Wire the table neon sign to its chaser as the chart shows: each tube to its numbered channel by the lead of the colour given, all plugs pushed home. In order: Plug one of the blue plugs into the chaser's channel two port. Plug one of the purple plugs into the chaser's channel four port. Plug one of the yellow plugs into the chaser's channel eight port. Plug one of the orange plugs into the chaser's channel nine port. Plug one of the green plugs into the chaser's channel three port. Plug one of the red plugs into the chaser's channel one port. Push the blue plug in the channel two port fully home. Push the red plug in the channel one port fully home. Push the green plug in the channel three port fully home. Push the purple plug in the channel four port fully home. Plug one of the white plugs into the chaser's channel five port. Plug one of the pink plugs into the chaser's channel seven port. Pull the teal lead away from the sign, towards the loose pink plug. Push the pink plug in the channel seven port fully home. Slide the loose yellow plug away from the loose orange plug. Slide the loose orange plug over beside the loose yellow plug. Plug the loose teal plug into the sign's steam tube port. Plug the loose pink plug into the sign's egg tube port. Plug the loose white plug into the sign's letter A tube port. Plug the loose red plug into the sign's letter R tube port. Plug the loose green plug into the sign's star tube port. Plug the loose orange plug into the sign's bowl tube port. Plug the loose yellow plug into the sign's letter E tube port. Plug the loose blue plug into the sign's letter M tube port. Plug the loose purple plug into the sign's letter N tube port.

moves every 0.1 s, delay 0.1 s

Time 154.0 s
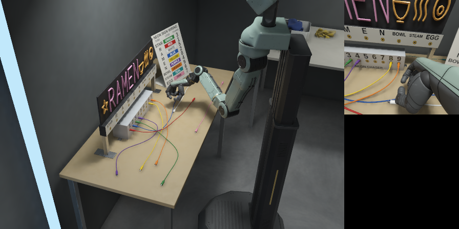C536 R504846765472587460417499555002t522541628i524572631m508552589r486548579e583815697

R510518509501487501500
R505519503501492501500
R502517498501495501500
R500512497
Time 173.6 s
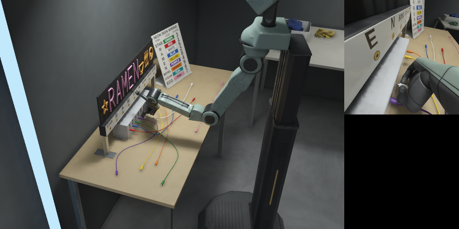C536 R458853731454589498538522590000t520545628i524569631m508553578r486551570e557811677

R494498501t503514493i503486492
R492499502t503515492i503484490m500500499
R491499503500500501500t504517491i504482489
R491498503t505518490i500481488m500500499
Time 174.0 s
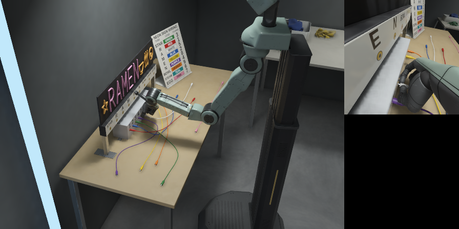C536 R457854731455589497539522590000t518546627i530568631m508554577r486552568e556811678

R490498502t507517490
Ri503481487
R496499501
R498499500
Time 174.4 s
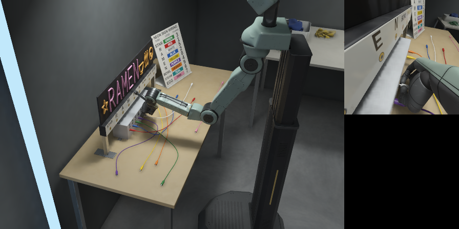C536 R456853732454589498539522590000t517546627i525569632m508554576r486552568e555810678

hold
hold
Rt506513493i502485491
Rt502505498i500495497
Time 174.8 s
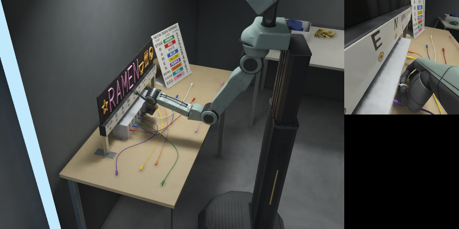C536 R456853732454589498538523590000t517546627i526569631m508554576r486552568e555811678

Rt499500500i498500500
Rt498499499i496501500
Rt500498500i499501500
Ri500501500
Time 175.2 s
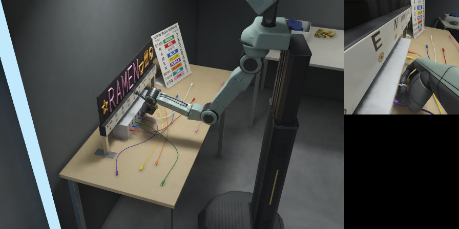C536 R456853732454589498538523589000t517545627i526570631m508554576r486552568e555810678

Rt500497500i500503500
Rt501493501i499507500m500499504r500499503
R499500501t503494501i498507500m500500507r500499506
Rt504495501i498507500m500500507r500499506
